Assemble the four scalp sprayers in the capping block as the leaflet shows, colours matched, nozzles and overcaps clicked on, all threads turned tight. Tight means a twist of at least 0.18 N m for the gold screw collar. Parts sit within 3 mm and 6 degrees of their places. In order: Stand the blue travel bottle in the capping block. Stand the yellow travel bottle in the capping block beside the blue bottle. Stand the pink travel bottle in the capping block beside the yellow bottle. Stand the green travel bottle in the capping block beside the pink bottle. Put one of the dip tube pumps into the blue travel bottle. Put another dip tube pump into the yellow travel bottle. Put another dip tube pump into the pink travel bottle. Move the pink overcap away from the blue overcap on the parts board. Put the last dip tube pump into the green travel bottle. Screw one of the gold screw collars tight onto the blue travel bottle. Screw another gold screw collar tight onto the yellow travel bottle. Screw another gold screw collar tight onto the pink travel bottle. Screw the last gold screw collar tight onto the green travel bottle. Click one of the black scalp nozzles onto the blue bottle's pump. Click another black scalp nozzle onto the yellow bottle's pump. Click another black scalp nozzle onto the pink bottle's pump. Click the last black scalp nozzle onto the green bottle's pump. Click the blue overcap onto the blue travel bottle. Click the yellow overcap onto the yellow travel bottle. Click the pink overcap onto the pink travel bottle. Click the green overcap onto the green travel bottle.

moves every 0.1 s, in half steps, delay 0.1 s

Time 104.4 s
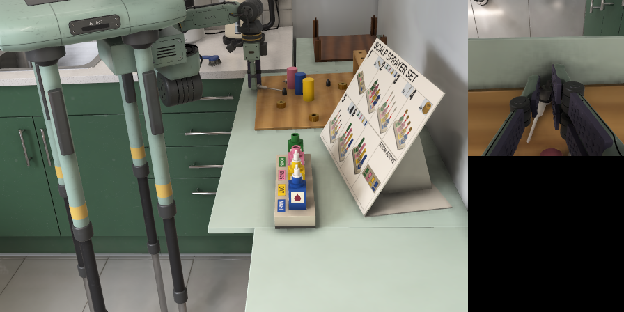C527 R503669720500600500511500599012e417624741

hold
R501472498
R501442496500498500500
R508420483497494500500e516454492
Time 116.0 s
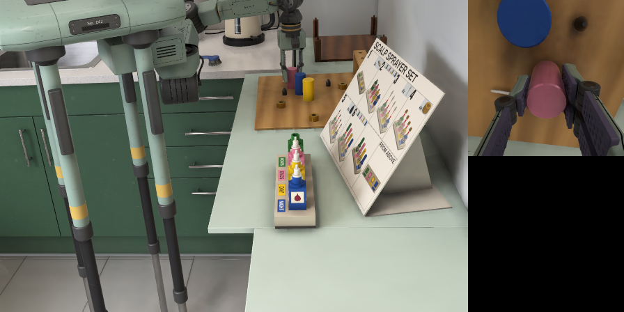C527 R535663718500600500400500491034e450618745

hold
R502478507e499484494
R508458519e505476491
R521458547e512484494
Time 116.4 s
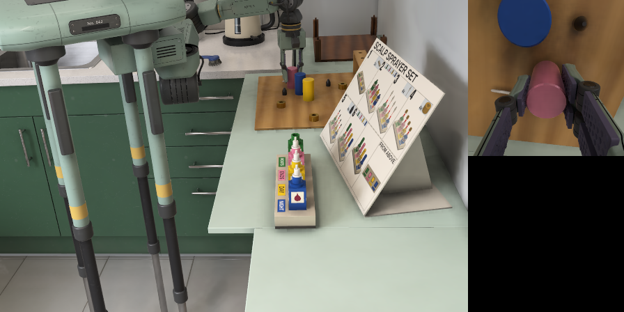C527 R535662719500600500400500491034e450617745

R534474576e521498499
R539492589e526506500
R535504584e524512501
R524520557e516512502
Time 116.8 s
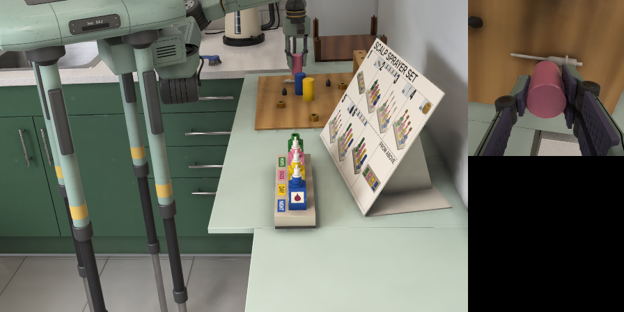C527 R542656734499600499400499490034e456617744

R512534527
R504536508
R502528501
R500516500
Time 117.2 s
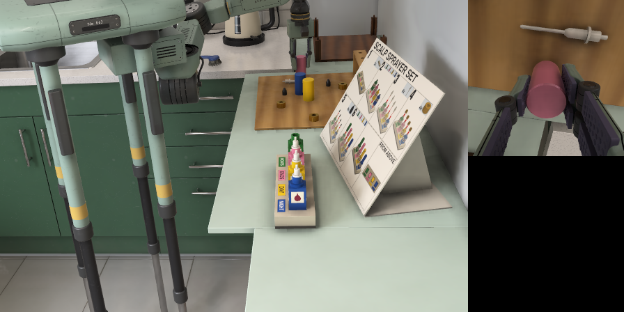C527 R544661740500600500400500491034e456619745

hold
hold
hold
R500500500500500500520
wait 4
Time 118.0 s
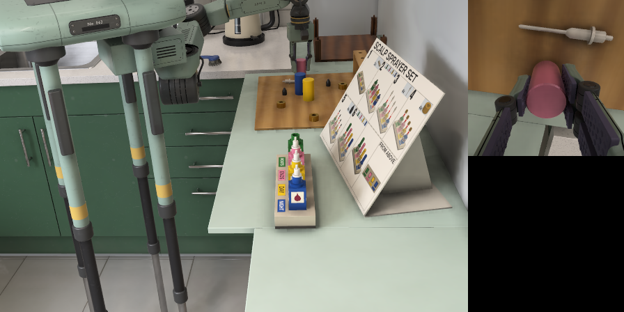C527 R544663740500600500400500491034e456620745

hold
hold
hold
hold
